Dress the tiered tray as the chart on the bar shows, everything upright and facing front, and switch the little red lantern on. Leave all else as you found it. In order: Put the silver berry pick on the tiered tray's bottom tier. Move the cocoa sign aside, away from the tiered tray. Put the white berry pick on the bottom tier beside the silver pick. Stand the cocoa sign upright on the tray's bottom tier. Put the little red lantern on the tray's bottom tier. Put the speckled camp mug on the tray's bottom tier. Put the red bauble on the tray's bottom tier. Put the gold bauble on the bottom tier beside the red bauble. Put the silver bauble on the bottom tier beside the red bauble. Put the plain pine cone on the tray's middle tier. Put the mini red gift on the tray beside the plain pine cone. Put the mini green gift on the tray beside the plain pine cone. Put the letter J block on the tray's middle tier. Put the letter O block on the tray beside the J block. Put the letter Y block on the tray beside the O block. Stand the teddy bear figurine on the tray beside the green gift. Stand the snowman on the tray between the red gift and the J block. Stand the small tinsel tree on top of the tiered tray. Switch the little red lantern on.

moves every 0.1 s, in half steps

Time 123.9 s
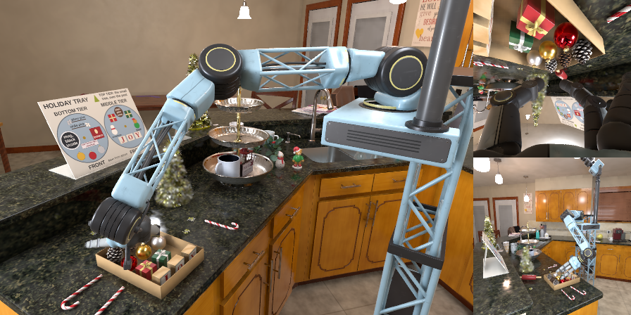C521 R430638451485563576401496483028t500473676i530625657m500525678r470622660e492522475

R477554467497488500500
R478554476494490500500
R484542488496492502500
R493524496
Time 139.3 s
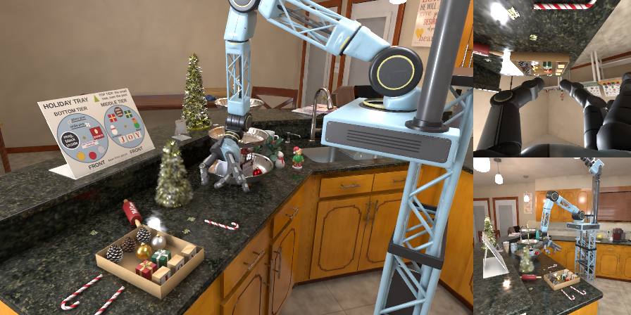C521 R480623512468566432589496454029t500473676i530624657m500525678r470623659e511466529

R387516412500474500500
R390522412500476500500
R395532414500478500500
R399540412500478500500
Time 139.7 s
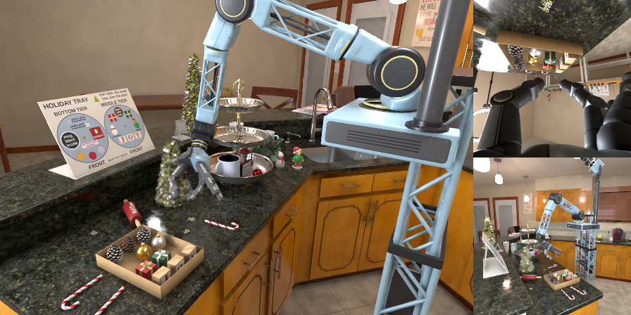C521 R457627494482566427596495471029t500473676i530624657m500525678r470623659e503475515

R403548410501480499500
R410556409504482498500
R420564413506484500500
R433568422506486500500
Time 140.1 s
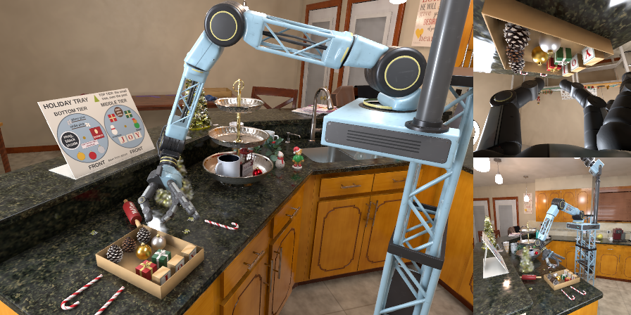C521 R438639475494567426599494486029t500473676i530624657m500525678r470623659e495492502

R455564443504490501500
R475552462504494501500
R491528483503498503500
hold
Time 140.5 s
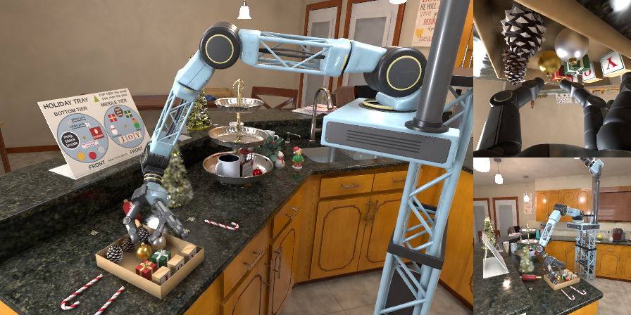C521 R432649466499569428600494493029t500473676i530624657m500525678r470623659e492505495

R502500504
hold
hold
R500500500
hold
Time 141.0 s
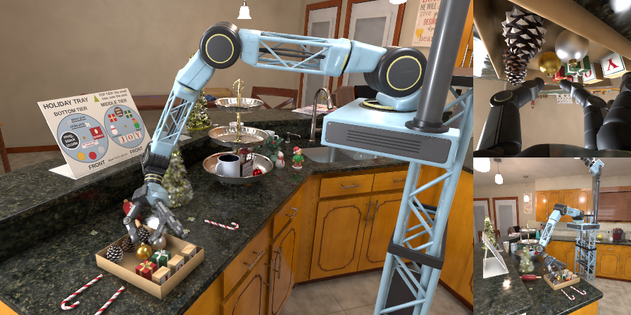C521 R432649466498569428600494492029t500473676i530624657m500525678r470623659e492504495

hold
R497514497501500501500
R496524493503502503500t500502500m500497500r500502498
R496522493t500505500m500494500
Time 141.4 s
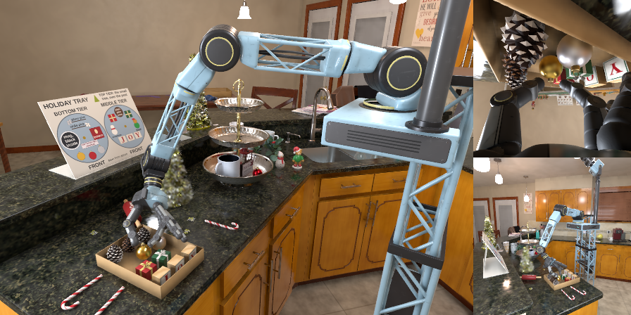C521 R431652465497570429600495492028t500473676i530624657m500525678r470623659e492506495

Rt500505500
Rt500505500m500494500
Rt500505500m500494500
Rt500505500m500494500
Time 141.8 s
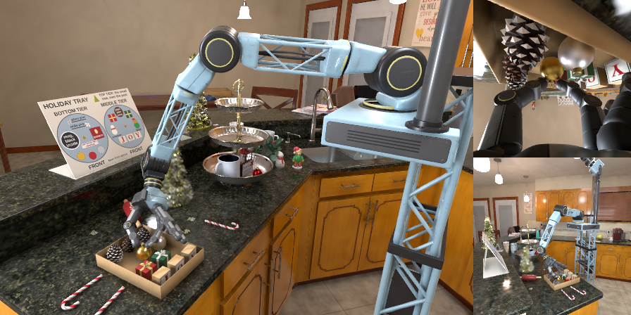C521 R431653465497570429599496491014t500480676i530624657m500517679r470622659e492507495

Rt500505500m500494500
Rt500505500m500497500
Rt500501499m500496498r500502498
Rt500501499i500496503m500496498r500500499
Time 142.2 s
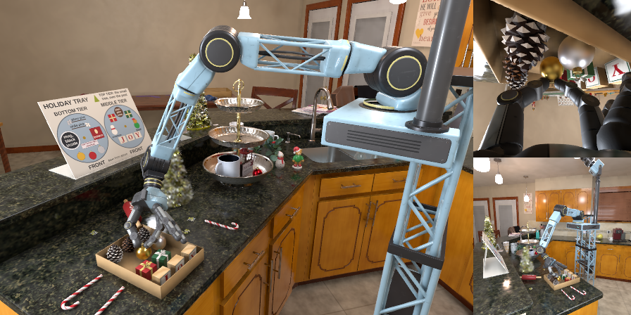C521 R431653465497570429599496491008t500482676i530624657m500514679r470622660e492507495

Ri500495505r500499501
Ri500495504
Ri500495504r500501499
Ri500498501
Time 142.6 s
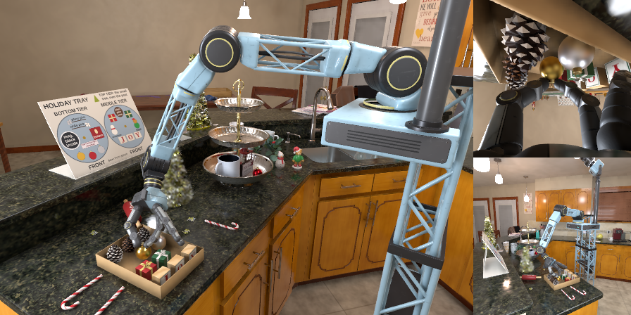C521 R431653465497570429599496491008t500482676i530615665m500514678r470620661e492507495

hold
Rr500498501
Ri500506495r500497502
Rr500496503
R500498500
hold
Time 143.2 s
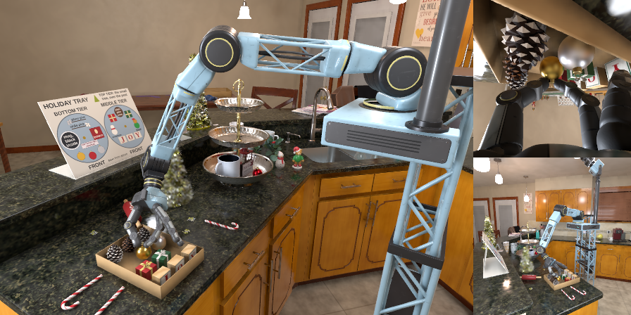C521 R431653465497570429599496491008t500482676i530615665m500513678r470616664e492507495

R500496500
Rt500502499
R501494501
R501492499
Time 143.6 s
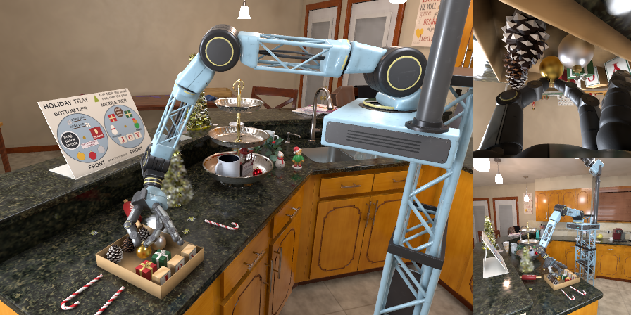C521 R431652465497570429599496491007t500482675i530615665m500513678r470615665e492506494

R497484497
R494480494497500500500
R494468497497502500500
R499462499
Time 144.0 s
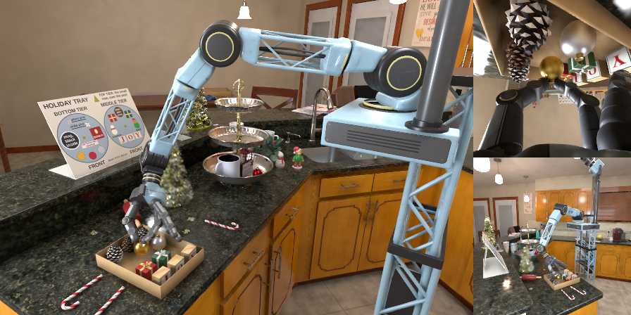C521 R430647464496569428599496490007t500482675i530615665m500513678r470615665e493503494

R500470500499502499500
hold
hold
hold
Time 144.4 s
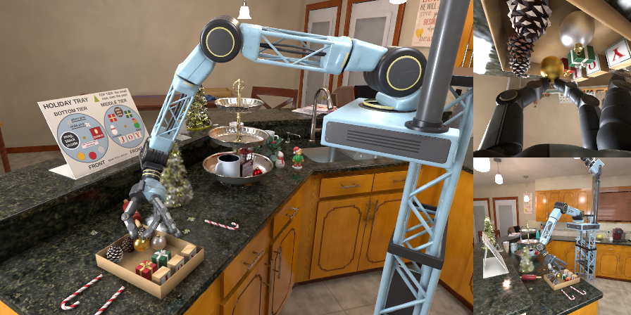C521 R430644464496569428599495489007t500482675i530615665m500513678r470615665e493500494

R511474505499506501500
R524448515499512501500
R545430534499520501500
R565428554499528499500
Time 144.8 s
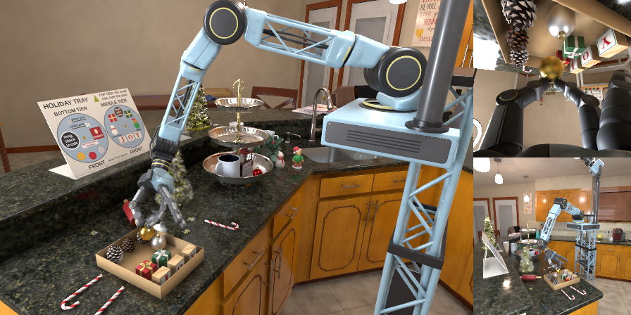C521 R436634469487568428598496479007t500482675i530615665m500513678r470615665e496489497

R582432570499534499500
R595440577499538499500
R604454582500540497500e545412554
R607464585500542497500e542428551
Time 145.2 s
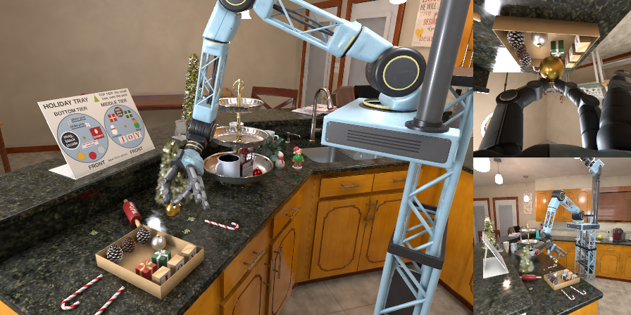C521 R455623485468569435587495452007t500482675i530615665m500513678r470615665e505467508

R608478586500544497500e537448554
R608488586500544497500e533464559
R608498589500542500500e526484560
R608504589500542500500
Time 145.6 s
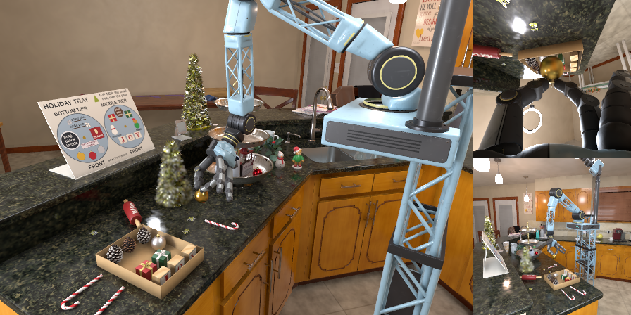C521 R478621504449569449568495427007t500482675i530615665m500513678r470615665e512459520

R607508588499542499500
R605510589499540499500
R603514592499536499500
R601516594499534499500
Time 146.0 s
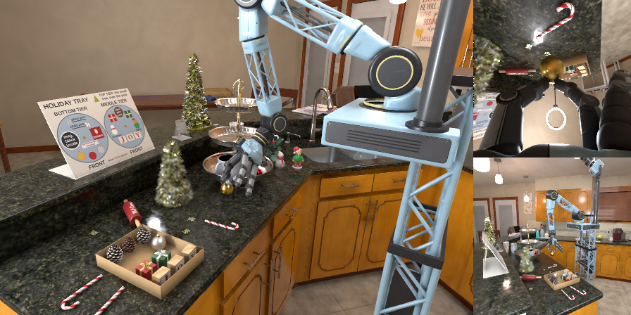C521 R496622521438569462547494412007t500482675i530615665m500513678r470615665e516462535

R600516595499532499500
R599514597499530499500
R593512602499530499500e538538588
R589510604497532500500
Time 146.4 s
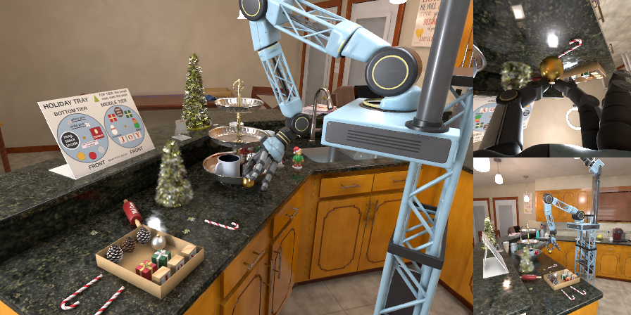C521 R519625544431569478523493403007t500482675i530615665m500513678r470615665e522469554

R578502607499536501500
R568494611499540501500
R551486612500544503500
R532484605500546506500
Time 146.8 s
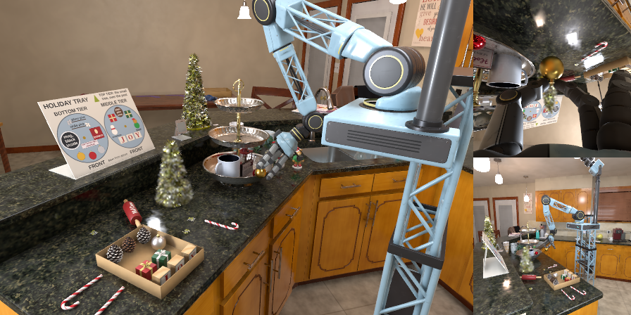C521 R531624567426568498494492401007t500482675i530615665m500513678r470615665e534472570

R511486596503548508500
R494494588504546510500
R478506578506542511500
R466520567506538511500
